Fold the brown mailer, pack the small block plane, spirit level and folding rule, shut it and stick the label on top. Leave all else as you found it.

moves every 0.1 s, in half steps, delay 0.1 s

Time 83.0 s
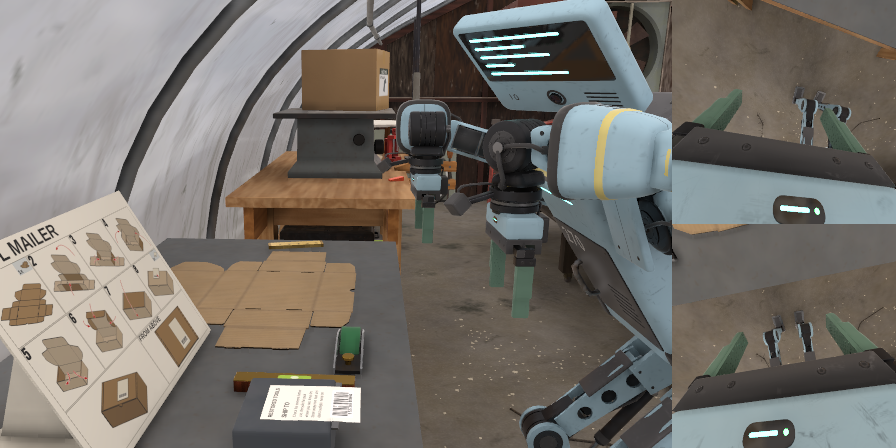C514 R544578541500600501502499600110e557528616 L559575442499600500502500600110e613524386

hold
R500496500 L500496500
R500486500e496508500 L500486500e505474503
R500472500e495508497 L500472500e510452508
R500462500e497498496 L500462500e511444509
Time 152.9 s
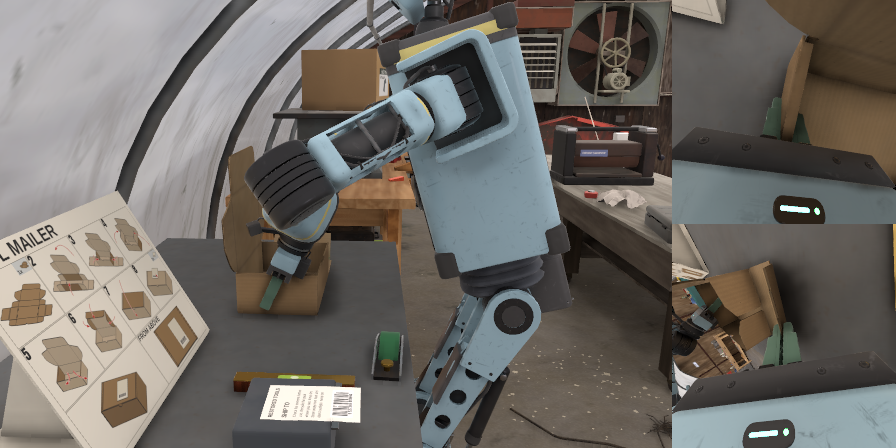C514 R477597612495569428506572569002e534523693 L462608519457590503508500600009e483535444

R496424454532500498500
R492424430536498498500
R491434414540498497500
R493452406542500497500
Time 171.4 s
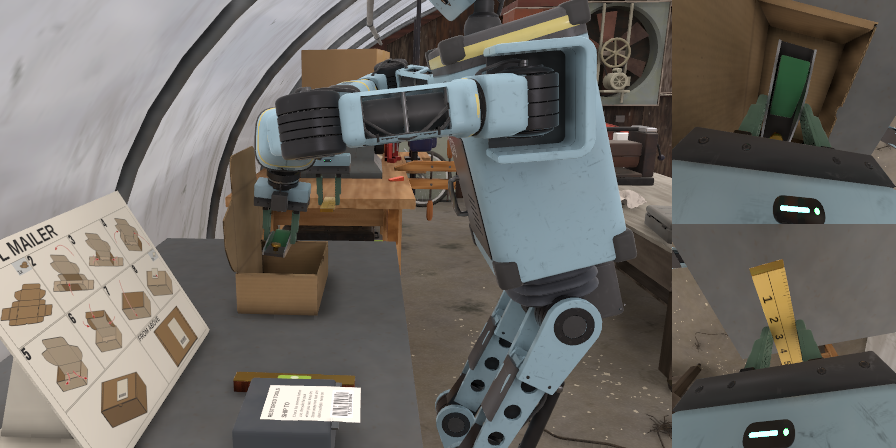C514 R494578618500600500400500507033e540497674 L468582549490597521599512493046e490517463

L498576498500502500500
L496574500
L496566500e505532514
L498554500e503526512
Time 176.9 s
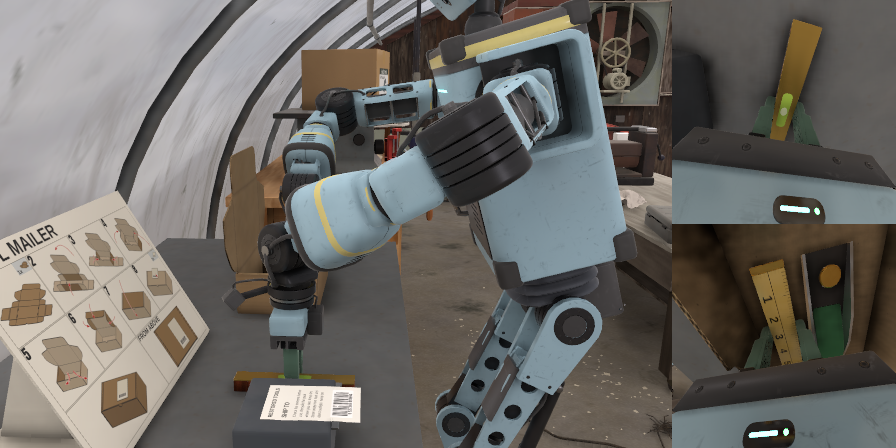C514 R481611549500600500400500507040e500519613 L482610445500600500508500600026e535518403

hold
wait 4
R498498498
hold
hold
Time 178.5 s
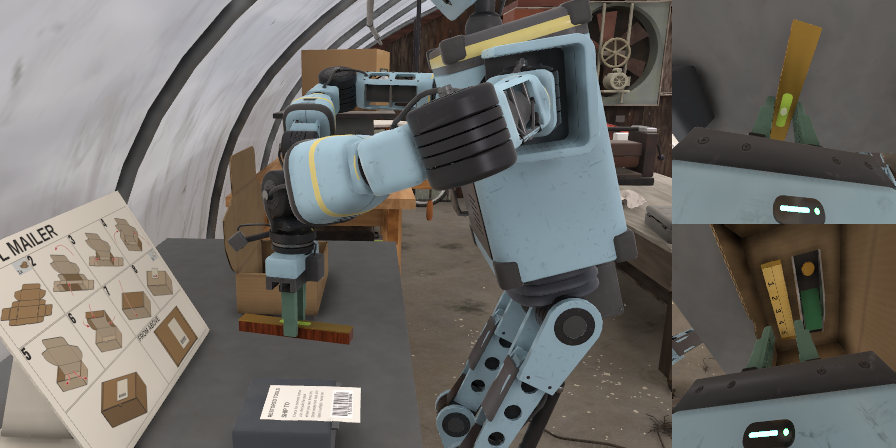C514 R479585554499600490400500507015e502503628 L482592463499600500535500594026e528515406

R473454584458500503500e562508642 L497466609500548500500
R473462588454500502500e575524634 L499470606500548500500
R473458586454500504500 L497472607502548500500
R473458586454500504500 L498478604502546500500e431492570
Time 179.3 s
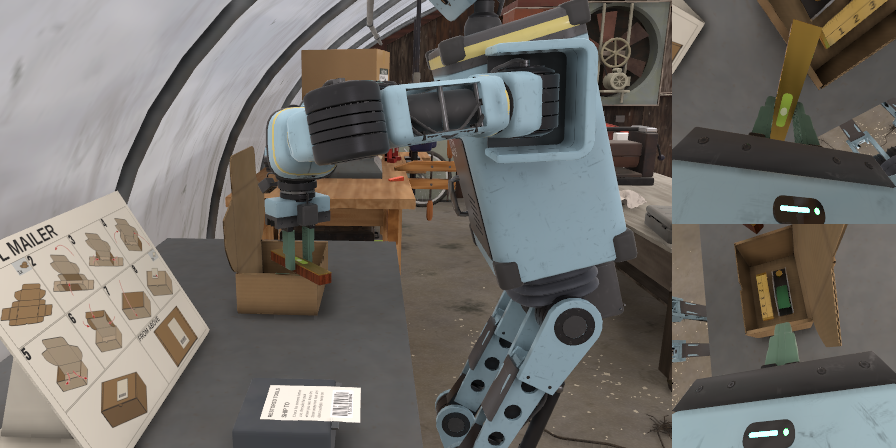C514 R466566592495570429400500508000e534515671 L481583509500600500587500548026e499514436

R443498559452500504500 L497498593500540500500e461504583
R445518537460498503500 L497504593500540500500e465506587
R453524518472500502500 L497504593502540500500e471504587
R474514504486500501500 L499500592502540500500
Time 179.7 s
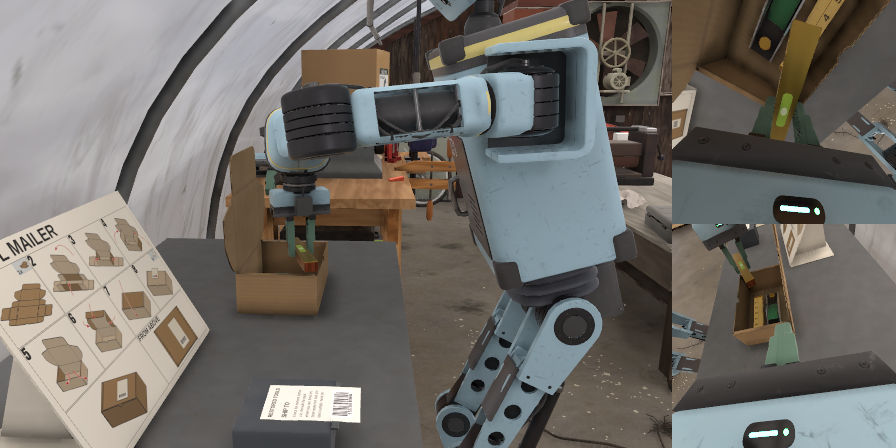C514 R455568602494547412400500507000e532525667 L480583530500600500598500519026e491514455

R494506498 L499500590500538500500
L500502576500532502500
L501502558502524502500
R500502498500500500500 L499500532502514500500
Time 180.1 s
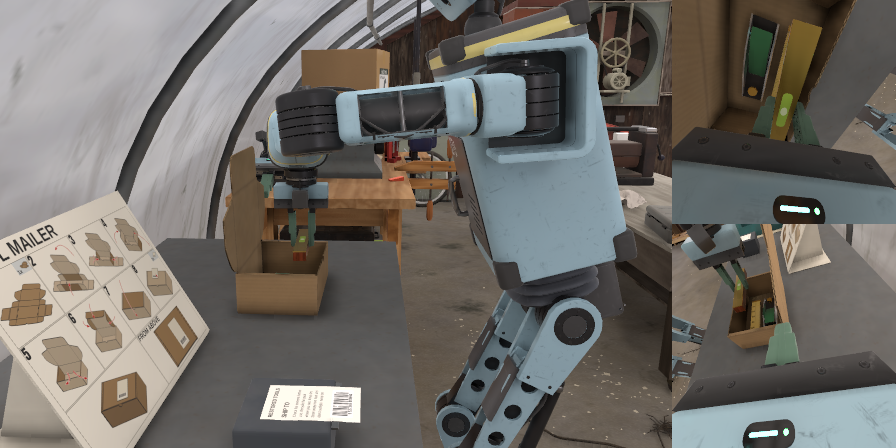C514 R454568602494545411400500507000e531527666 L480584547500600500600500495026e489516471

hold
hold
hold
hold
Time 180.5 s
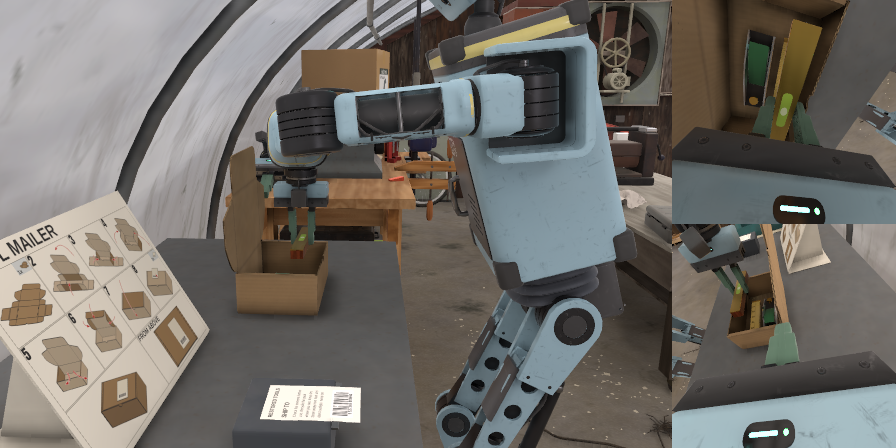C514 R454568602494545411400500507000e531527666 L480584548500600500600500493026e489516472

hold
R502500500
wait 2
R500502502
hold
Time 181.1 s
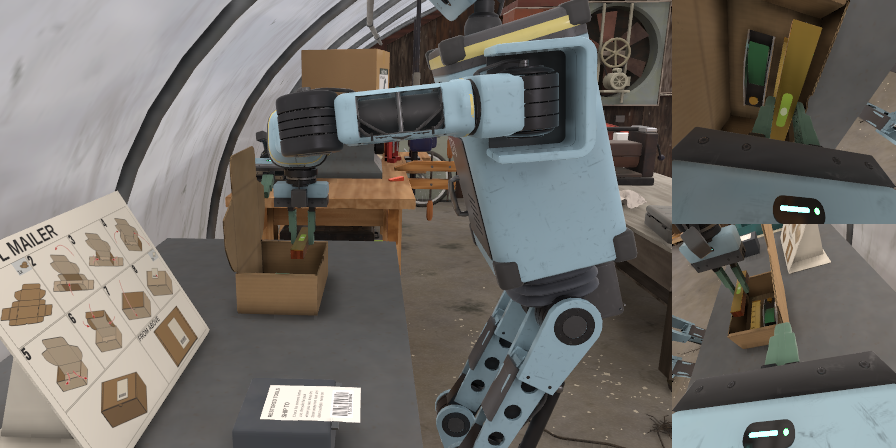C514 R454569602494545411400500507000e531527667 L480584548500600500600500493026e489516472

hold
L500526502
L502554502500502500500
L502570502e503534510
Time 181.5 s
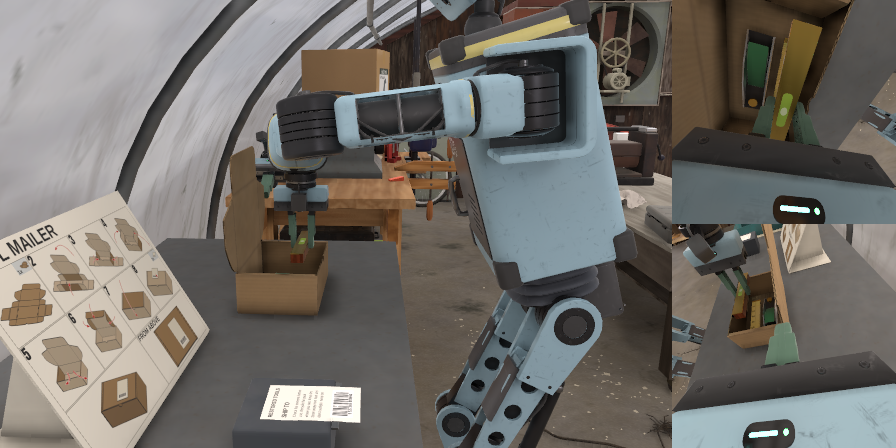C514 R454569602494545411400500507000e531527667 L480590548500600500600500492026e489520473

L500570502e505532512
L500562500
R500498500 L502550500
L502540500
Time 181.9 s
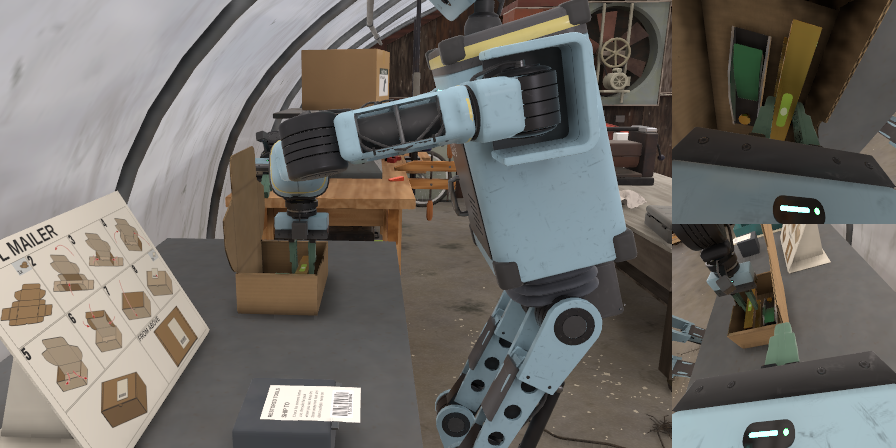C514 R454568602494545411400500507000e531527667 L480603548500600500600500492026e490527475

L500530500500500500510
L500514500
hold
hold
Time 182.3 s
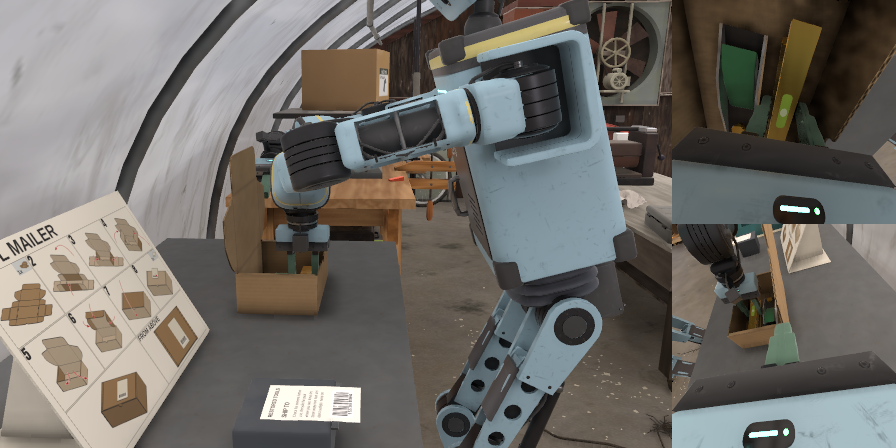C514 R454568602494545411400500507000e531527667 L480607548500600500600500492036e491529476

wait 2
L500468500
L500432500
L498406500e489442487
L495396492500500500464
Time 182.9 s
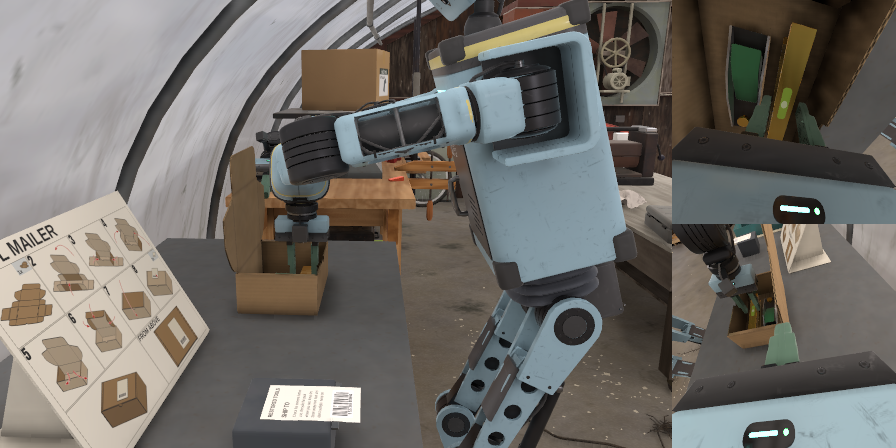C514 R454568602494545411400500507000e531527667 L480597548500600500600500492036e489522474

L485406461
L472430430
L463452409
L460466399
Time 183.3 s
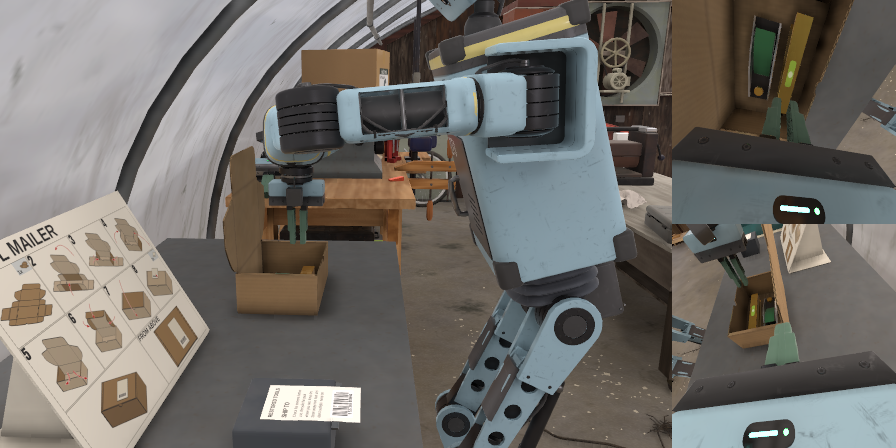C514 R454569602494545411400500507000e531527667 L476579538500600501600500492000e490512460

L457480395e523480414
L457494393e527486418
L457506391e532496423
L458512397502500500500
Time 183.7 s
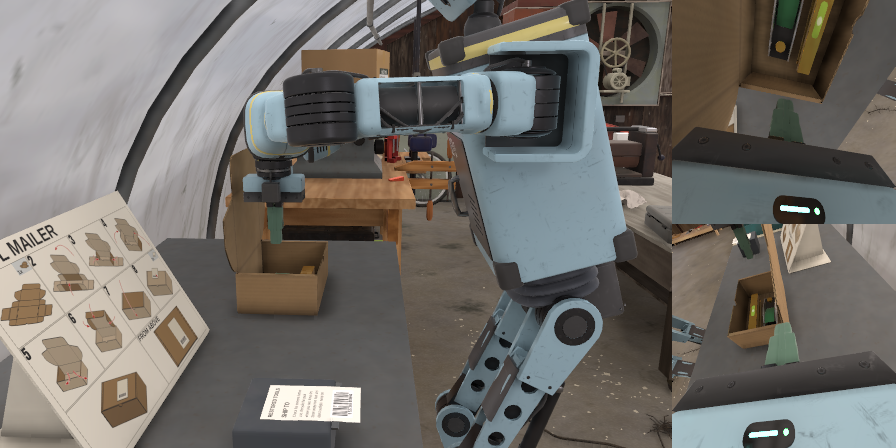C514 R454569602494545411400500507000e531527667 L467575514500600501600500492000e496510441

L454510423524500498500
L454506452546500494500
L458496475558500495500
L463488493564498495500
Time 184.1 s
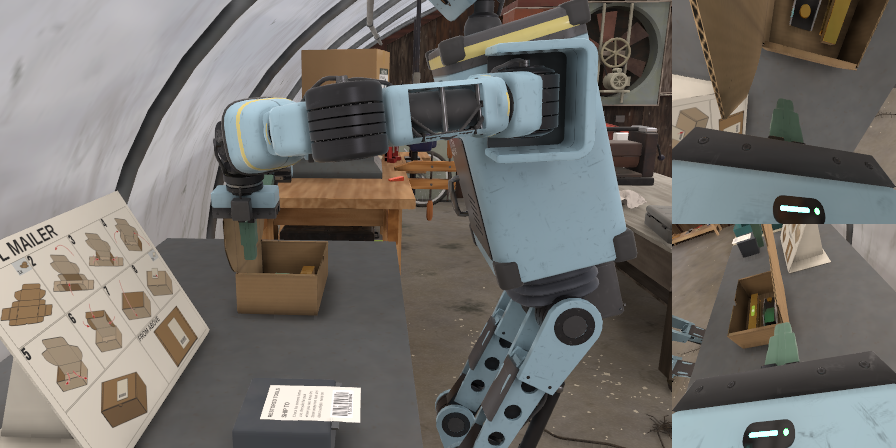C514 R454569602494545411400500507000e531527667 L457577499503597524600499491000e506516426

L466482501566498495500
L470478502566500495500e526540480
L472474504564500497500e519540488
L472472504562498497500
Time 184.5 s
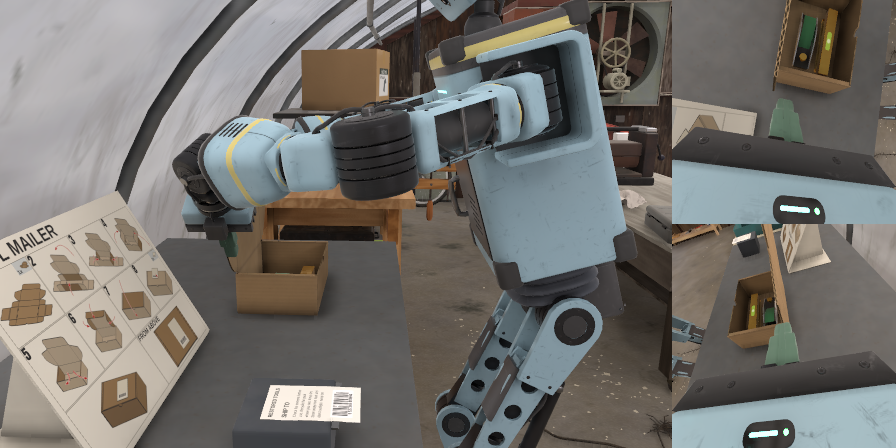C514 R454568602494545411400500507000e531527667 L450572499506574567600499491000e512525421

L480478502552498496500
L486480501540500497500
L492490503522500498500
hold
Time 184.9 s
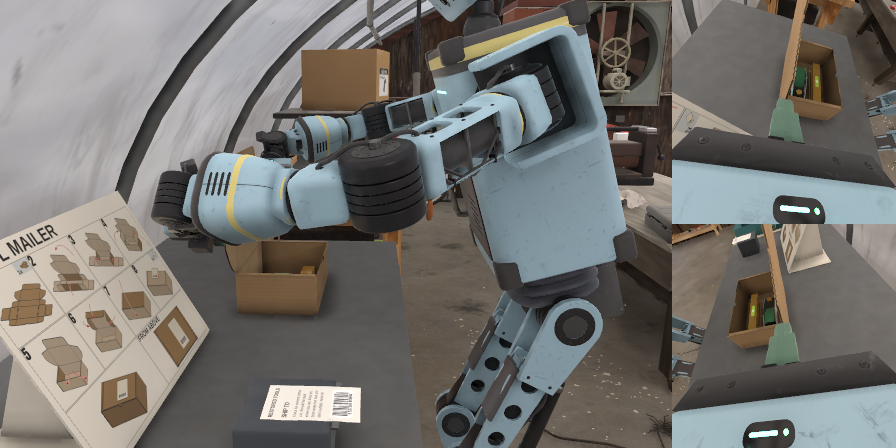C514 R454568602494545411400500507000e531527667 L445568499507546589600500492000e513532423

hold
hold
hold
hold
R497500490 L505500512
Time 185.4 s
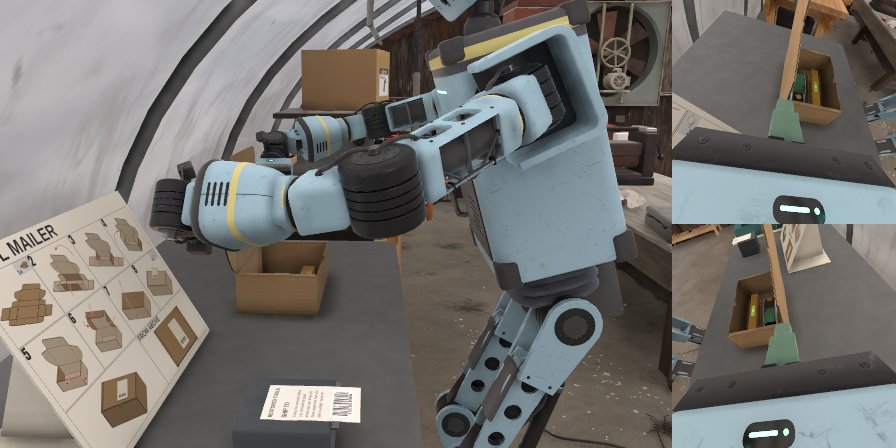C514 R454568602494545411400500507000e531527667 L445568500507545589600500492000e513533423

R496500480 L508498521
R498500480 L506500520
R501500486 L503500514
R509500491 L511500509
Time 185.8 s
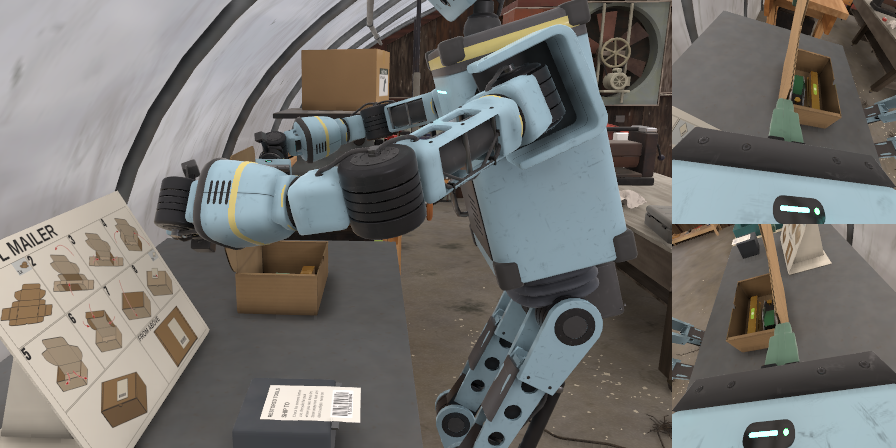C514 R454569599493546411400500507000e530527666 L446568503507545589600500492000e513533423

R517500493 L521500510
R525500488 L527500512
R529500484 L531498516e513494485
R532500477 L536498519e515492485
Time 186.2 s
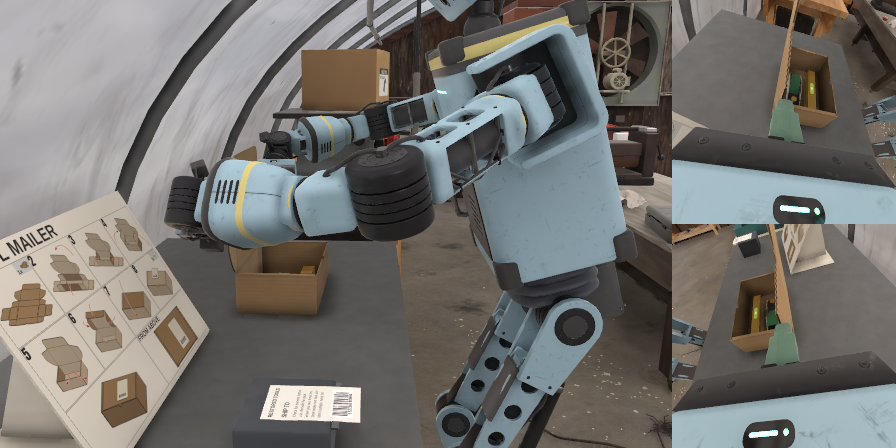C514 R458569598493546411400500508000e534527669 L451568503506546589600500493000e516532420

R534500471 L538498525
R533500465 L539500533
R533504461 L539502537
R527504458 L534504543
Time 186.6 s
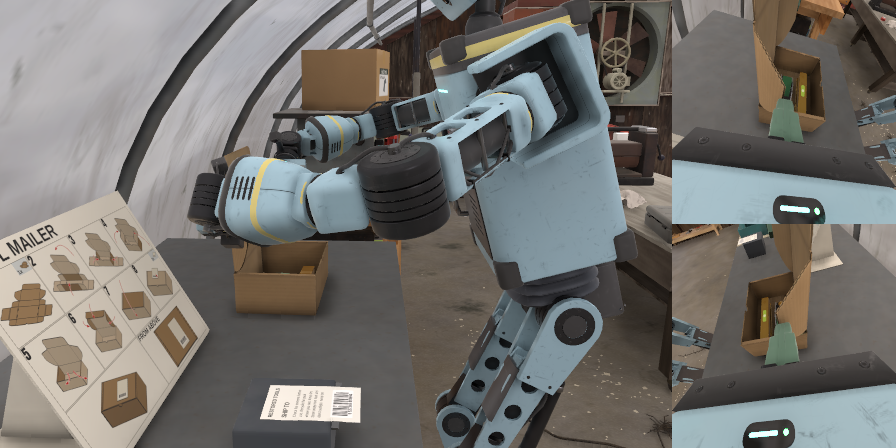C514 R466568591493545411400500507000e537527671 L460567508507545589600500492000e519532417

R519504462 L525504540
R506500500 L506502502
R494500545500500500530 L485502457500500500530
R477498564 L465500443e502492494
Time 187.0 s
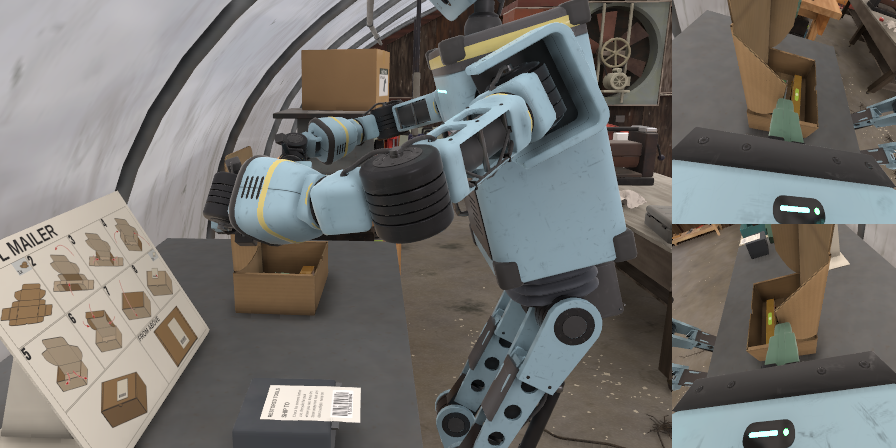C514 R467569591493545411400500507000e539527672 L461568508507545589600500492006e520532416

R467500559 L458500449e490492505
R475500534 L470500470
hold
hold
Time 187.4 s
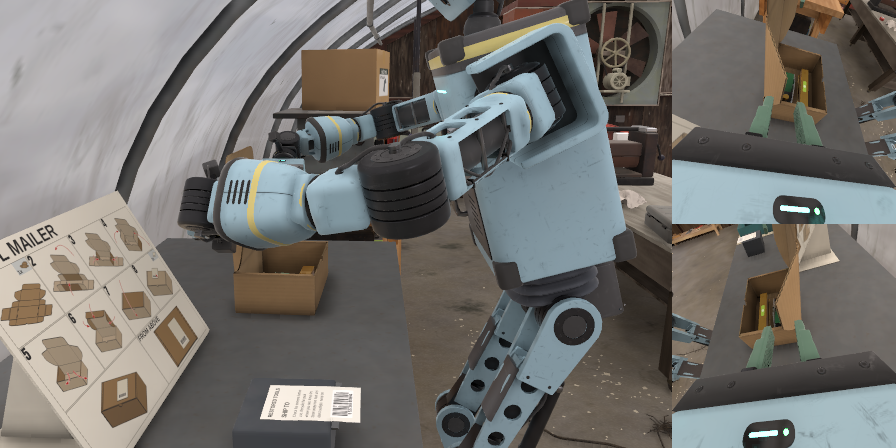C514 R462568599494545411400500507030e538527671 L455568501507545589600500492030e519531417

R500500500
hold
hold
hold
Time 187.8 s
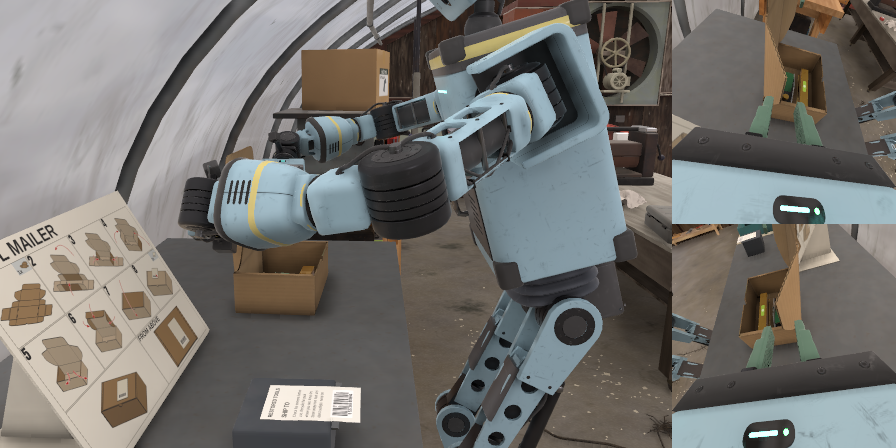C514 R462569599493545411400500507030e538527671 L455568501507545589600500492030e519531417

hold
R461500493500502500530 L459500515500500500530
R423500486e438506453 L416500533500502500500
R404502482500504500500e427512438 L399502544500504500500
R432502481500504500524e452516450 L429504538498502500524
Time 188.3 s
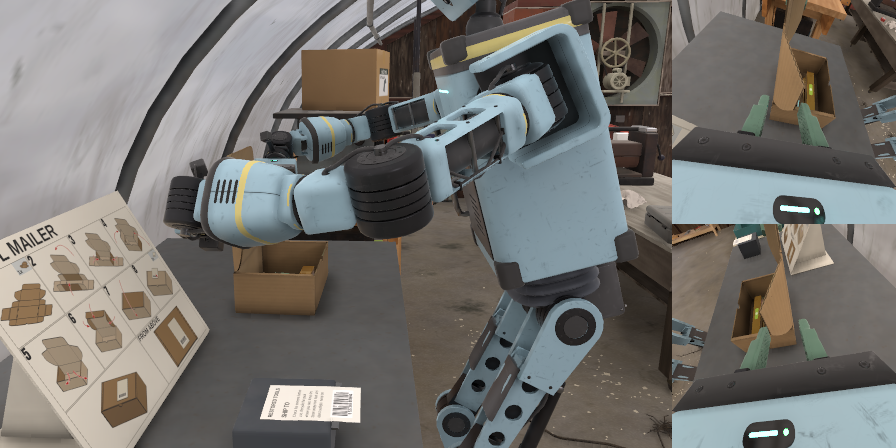C514 R452568597493545411400500508056e527529662 L444567506508545589600500491056e507533430

R484500479e487510483 L484500527
R524498476 L528496520500500500500
R540500473 L546500518
R538500471 L542498521
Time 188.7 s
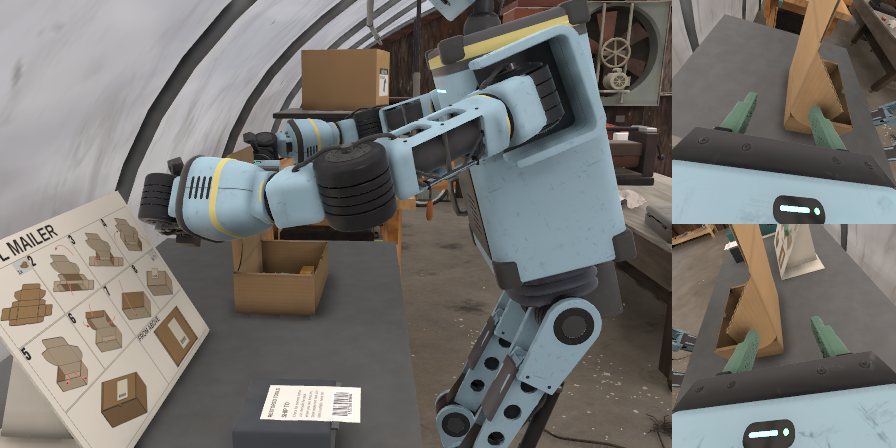C514 R449569592491545411400500510072e528530662 L442568512509545589599500490072e507534431

R529500468 L536500527
R523500464500500500494 L531500534500500500494
R519500460 L525500536e500498498
R513500457500500498490 L519500539500500500489e494496504
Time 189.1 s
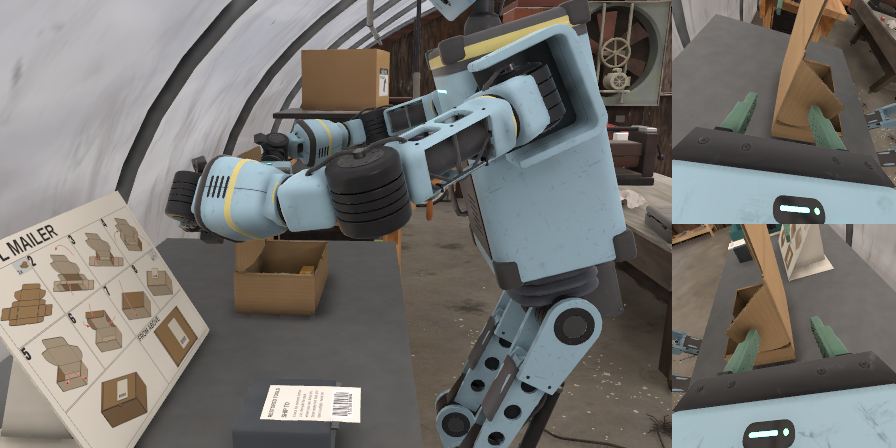C514 R456569584491546411400500510066e530531664 L449568519509546589600500490066e509534428

R504500455 L513498541
R497500458500500500488 L507500542502500500488
R493500460e481498484 L499502540
R485500467500500500480e478498482 L495502537500500500480
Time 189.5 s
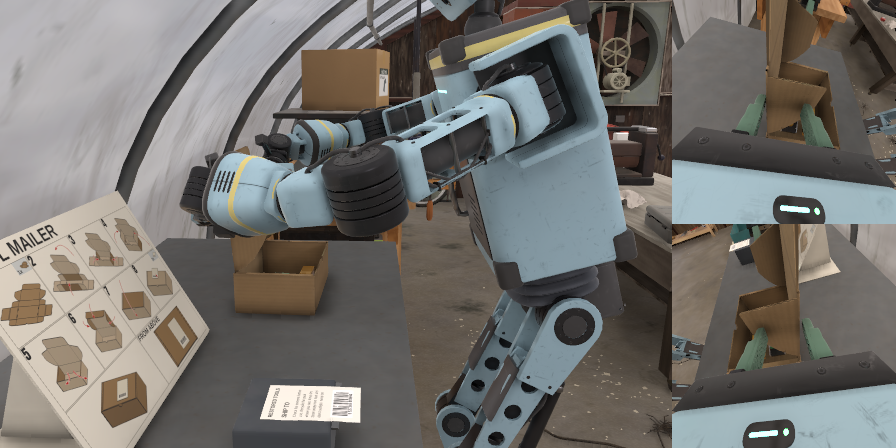C514 R456568576492546411400500509044e526531661 L451567526509545589600500490044e507534432

R482500473e480500482 L488500529
R483500485498502500470e487502485 L488500521500500500490
R486500495 L487500511500500500476
R490500499 L488500503
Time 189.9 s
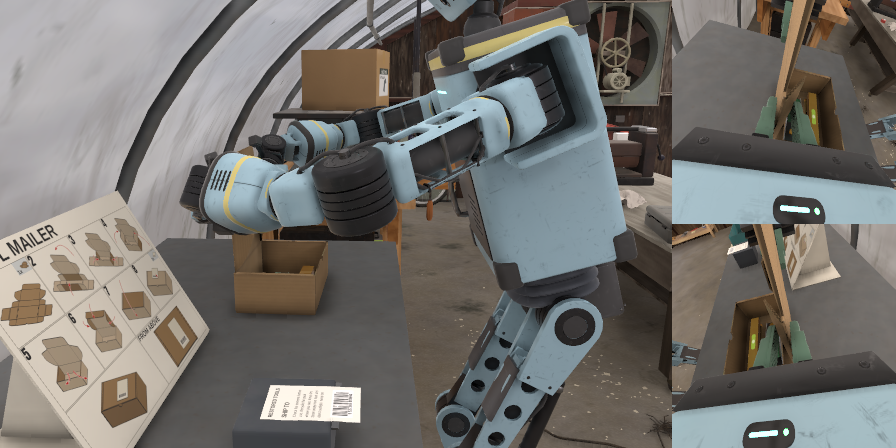C514 R453568571492545411400501509007e523531658 L449568532509545589599500490009e504535436

hold
R496500500500502502518 L500500500500498500517
R504500502 L506500498
R515500511502502502540 L515500487500498500540
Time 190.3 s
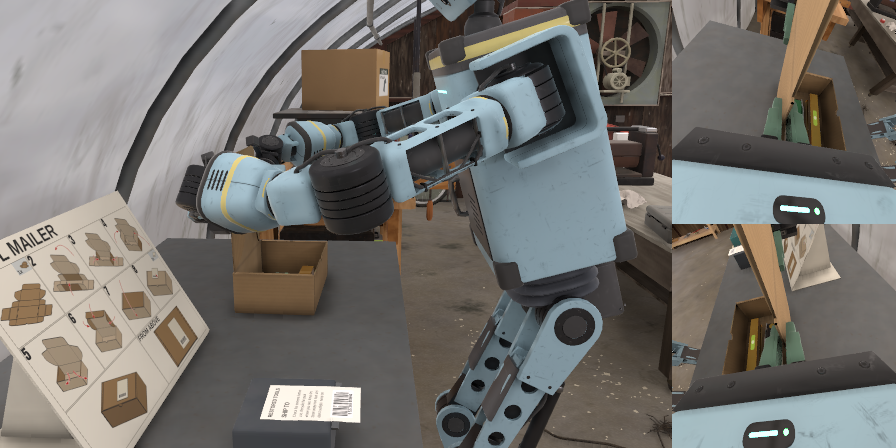C514 R452568571492545411400500509021e523531657 L448567532509545589599500490020e504535436

R528502522502502500530 L524500472500500502530
R533502541500502500540 L524500454500500502540
R533500562 L519500434500500500526e532490453
R519494563502500500460 L508480431490500501460e521466456
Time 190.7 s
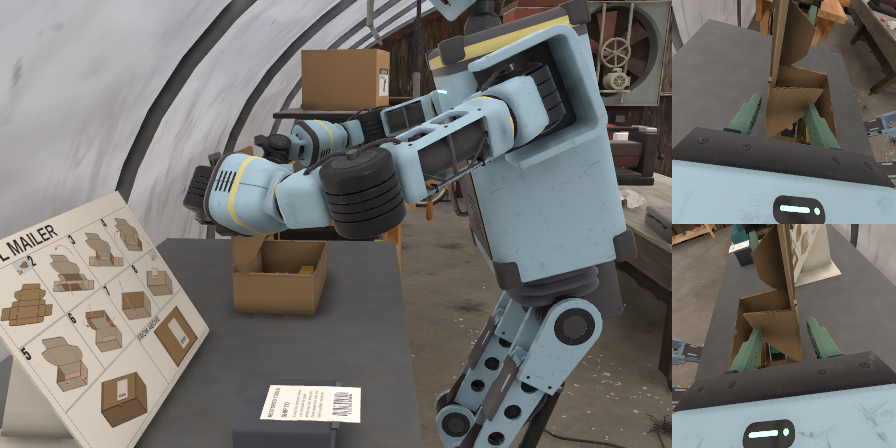C514 R458569578491545411401500510075e531531665 L453568524509545589600500490075e510534427

R502488546508500499460 L496440444472500502460e502432470
R488484531514498499460 L487414465462500503460e483416491
R478478526518500497460 L481400484462502503460e473414510
R473484514520500496460 L480402498466502501460e466420527
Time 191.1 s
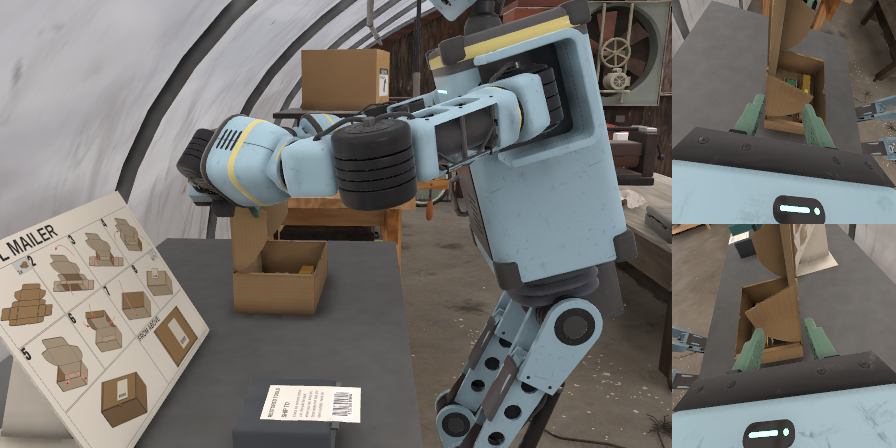C514 R458565588491552415400500510041e531526667 L452553514507562578600501490038e508518424

R468484503520500498466 L477398508468500501469
R463484493520500498500 L480400524472500502500
R465488489520500498500 L485412543474500502500
R467490489518500499500e463470469 L493438567480500502500e464444571
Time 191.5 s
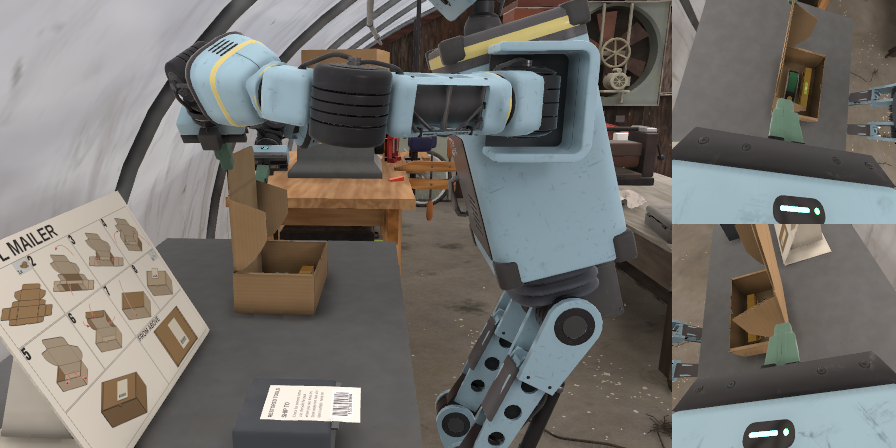C514 R451562588493564424400500510000e523520661 L448532517507578562600499490000e500502435

R469490490518500499500 L501474592e468466571
R473492492516500499500 L509498608498500500500e470486573
R477494492512500499500 L511508609e472494574
R479492494510500499500 L510506598e479494566
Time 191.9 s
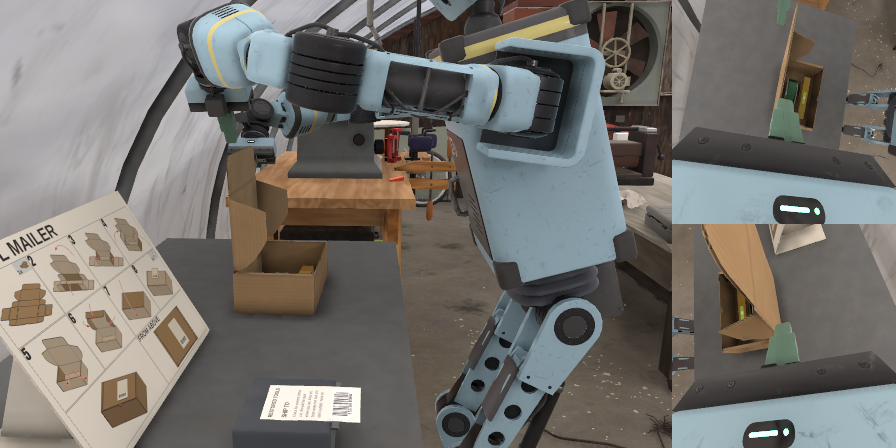C514 R444560586494573432400500510000e517514655 L449526537507583556600498490000e493497451

R488496495508500499500 L508506576
R492496497 L506502548
R496498498502500500500 L502500520
hold
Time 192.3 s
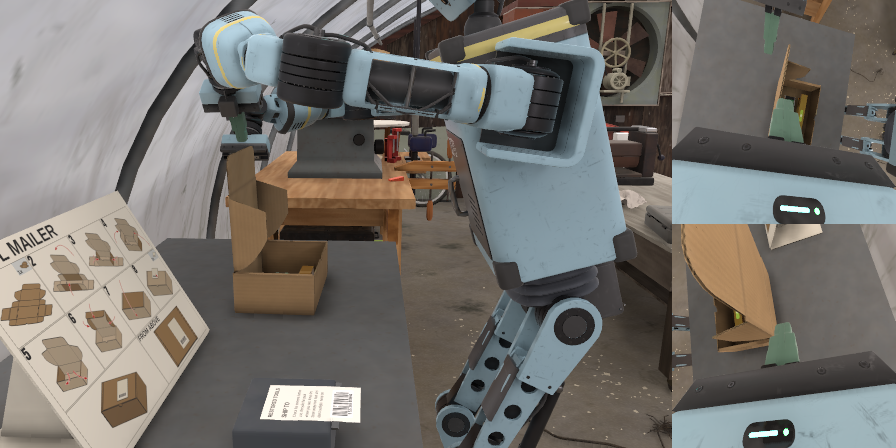C514 R442559585494576435400500510000e515513652 L450527552507583556600499490000e491496460

hold
hold
L494516504500500498500
L489528507
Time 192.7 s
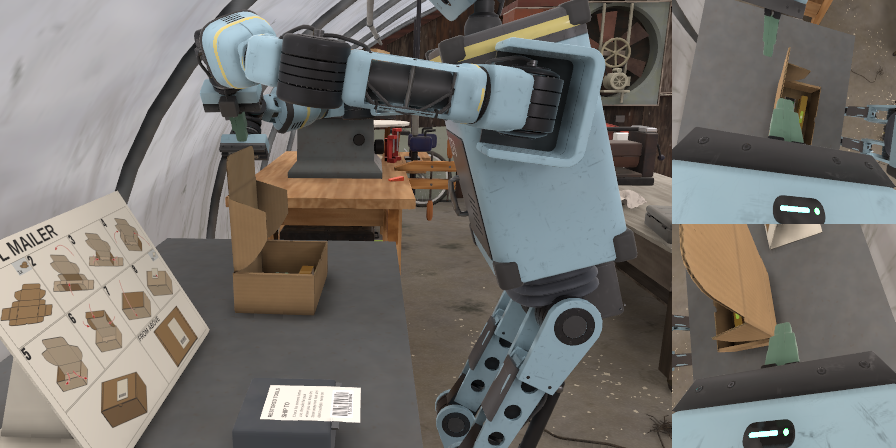C514 R442559585494576436400500510000e515513652 L450528552507582556600499490000e490497460

L490530505500502498500
L498520502
L510512499
R500500500 L522514498
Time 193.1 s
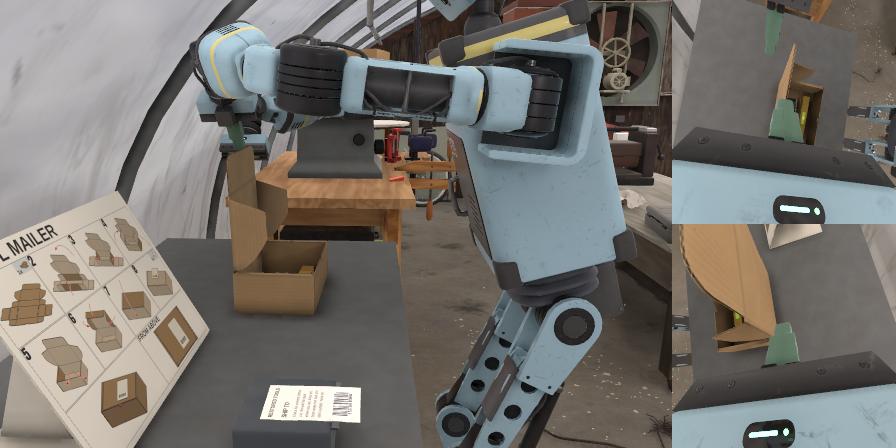C514 R442559585494576436400500510000e515513652 L448532553508582556599498490000e490500461

L528518498499500510500
R498500498 L532522497500500522500e512490455
R493500491 L538528495500500528500e516490449
R488500481 L542536495501500532500
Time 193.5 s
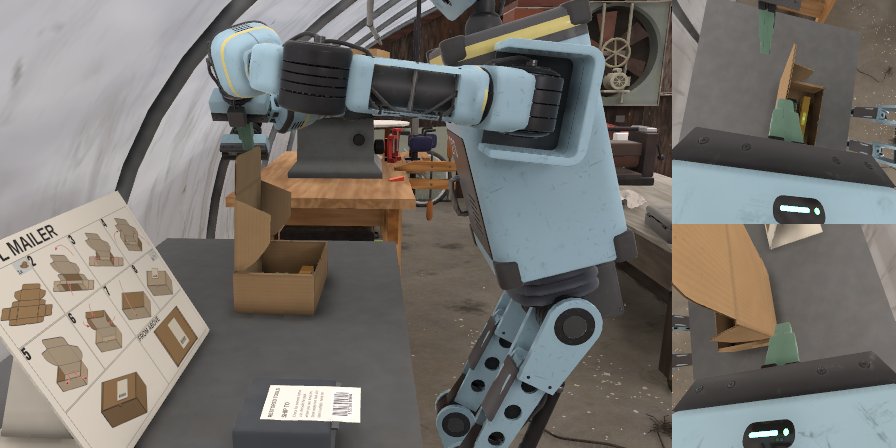C514 R442559584494576436400500510000e514513652 L455532552498582558599510490000e493497452

R487502465 L542548495501500534500
R488502449 L538560495501500534500
R491500441 L532564495501500534500
R497496434 L528552496501500534500
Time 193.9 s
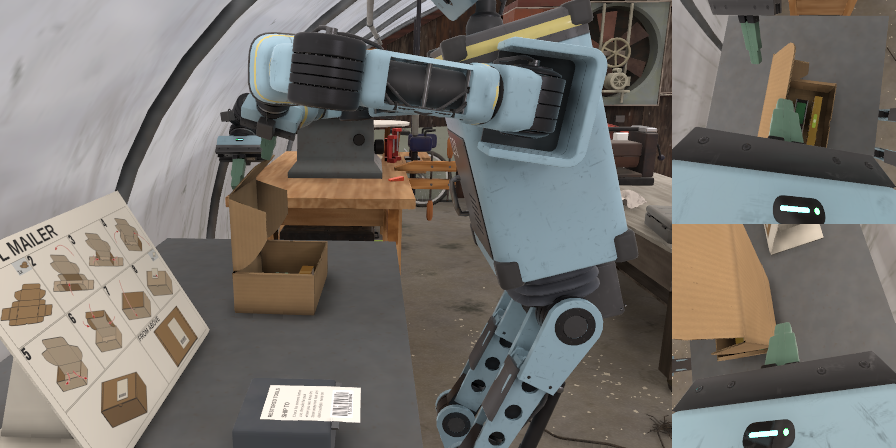C514 R440560576494576436400501510000e510514646 L463540551476577560593536491000e496499443

R506496431e484488471 L524550496500500530500
R513498433 L516552497502500522500
R517500440 L506550500501500512500
R526502450 L502548500e498526502
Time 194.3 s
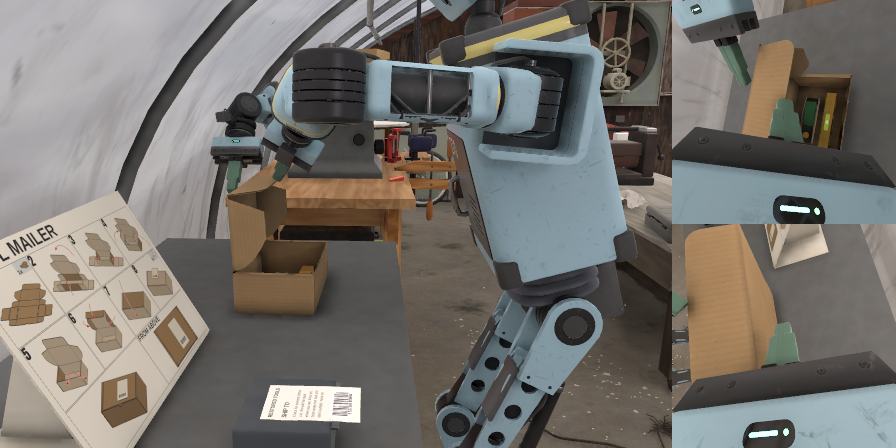C514 R442559561494576436400500509000e507512640 L468551551462570561584553491000e496506441

R542502471502502500500 L516546497e500524500
R557502487506500500500 L534546495e502530496
R564508495508500499500 L544548494500500494500e504532494
R566516495508500499500 L546550494499500486500
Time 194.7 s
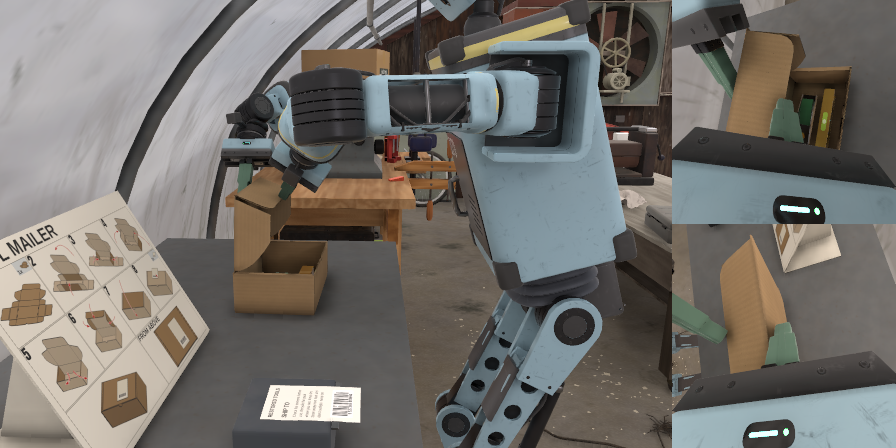C514 R454560555494579439401500510000e509509644 L474561550463570561584553491000e496512441

R568528495508500499500 L544556494499498482500
R568540495508500497500e509492517 L540562495496498478500
R564550493510498497500 L534564495496500478500
R558558495510498497500 L526562496499500482500
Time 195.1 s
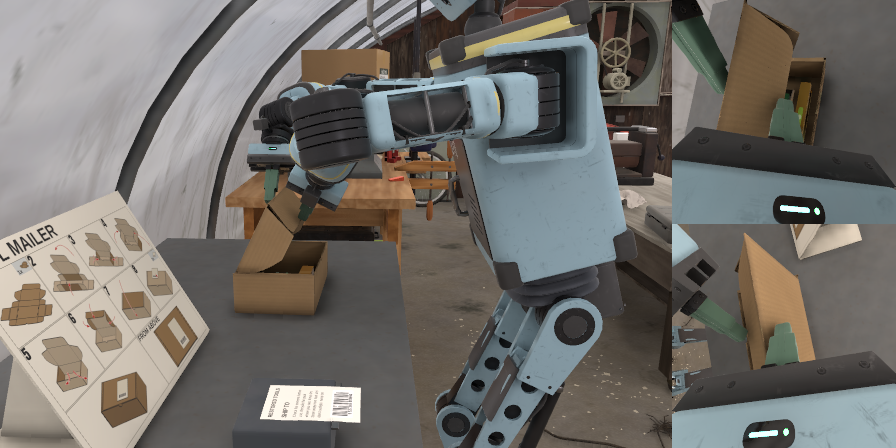C514 R468566553494582443401499510000e511507648 L483575550474576559592539490000e497519441

R544556496508500497500 L516554497499500484500
R530550498508500497500 L510544497497500486500
R520544498 L506530500499498492500e500508506
R514540499506500498500 L508520497
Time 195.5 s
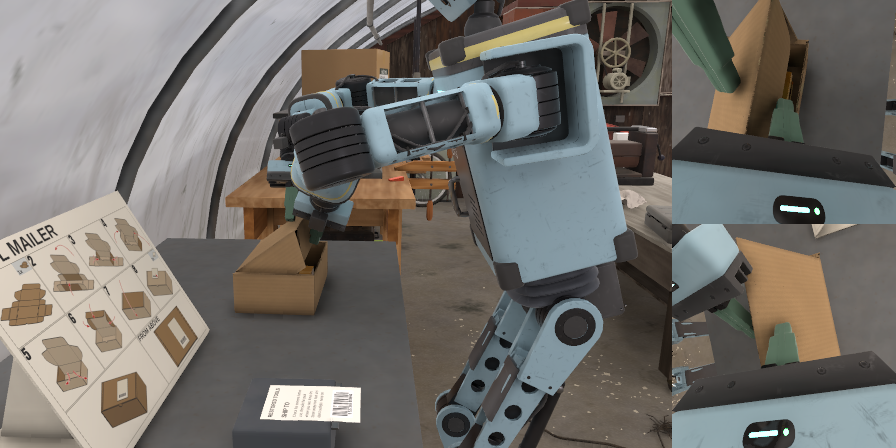C514 R475574552494584447401500510000e511509648 L487584549482579559595529490000e497523442

R508530499 L525506486500500496500
R504524500 L542492471499500490500
R504524500504500500500 L540476449499500482500
R506532500 L528468426496500476500
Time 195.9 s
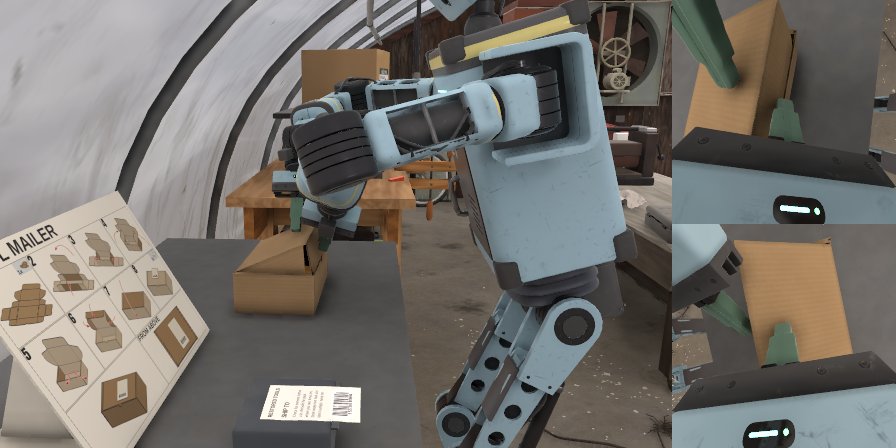C514 R477579552495585448401500510000e511511647 L493585545486580558597524490000e500521436

R506540500506500500500e493508489 L509460409496500474500
R504544500506500500500e491510485 L497458408498500474500
R502538500e493512489 L494472444499500484500
R502534500502500500500e495514490 L497490482
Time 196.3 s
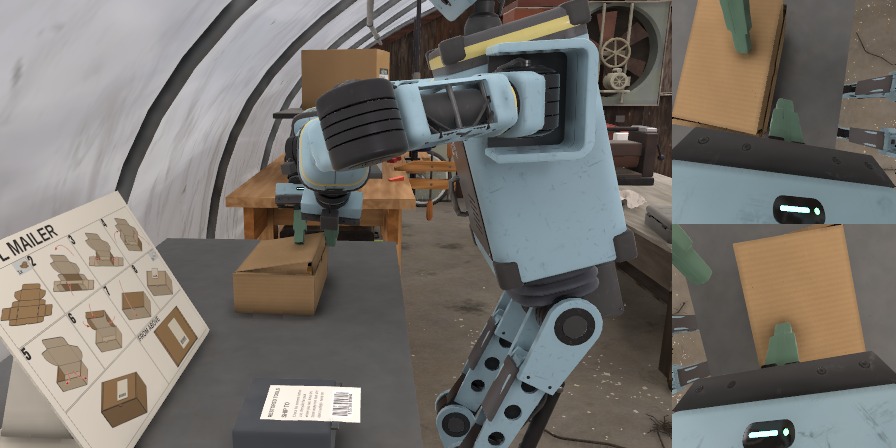C514 R478588552495587451401500510000e510513645 L495576526500582557599506491000e509511422

R500524500e497512492
hold
R498482502502500500500
R493456507504500502500
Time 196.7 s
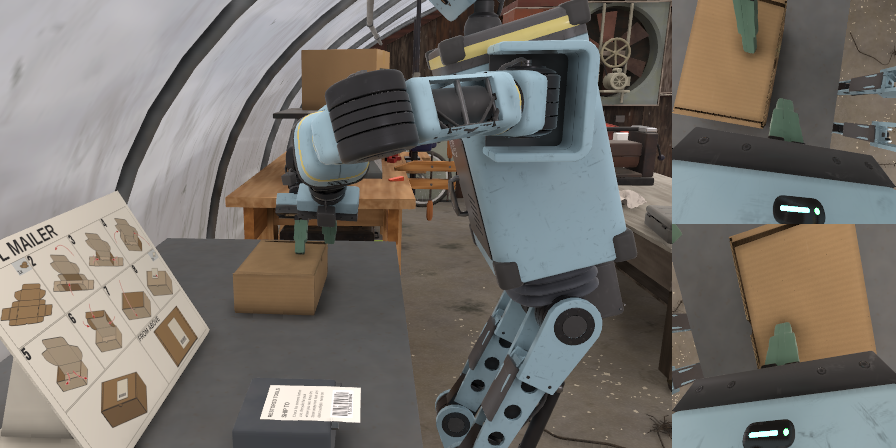C514 R479591552495588452401500510000e509514644 L495576526501583556599505490000e509511422

R468444525510500503500
R446452549520500504500
R431462562525500508500
R427472564527502508500e495462488
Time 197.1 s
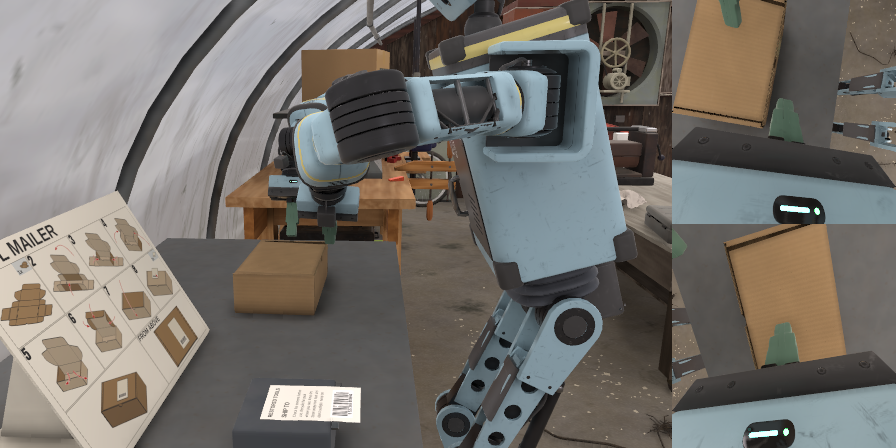C514 R470580559492592462401496510000e510506645 L495576526501583556599505490000e509511422

R438482553523502506500e493470485
R455486538516500505500e495480488
R478494522
R493498507504500502500
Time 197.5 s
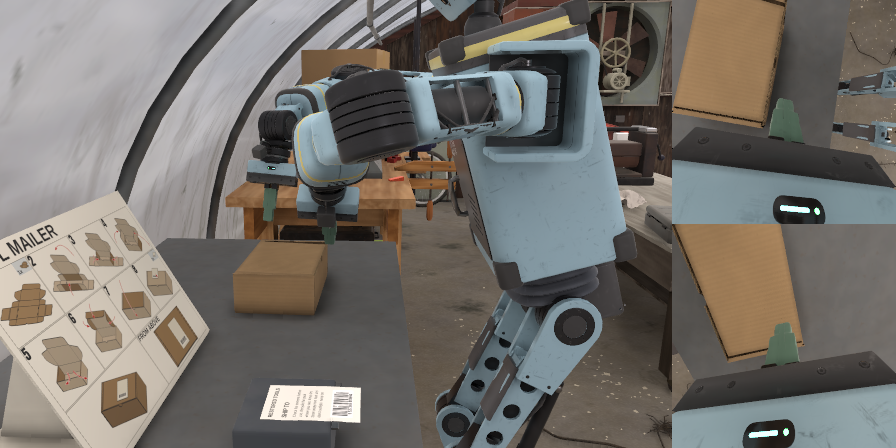C514 R458576570488596475401490510000e509501643 L495576526501583556599505490000e509511422

hold
R500500498500500500500
hold
hold
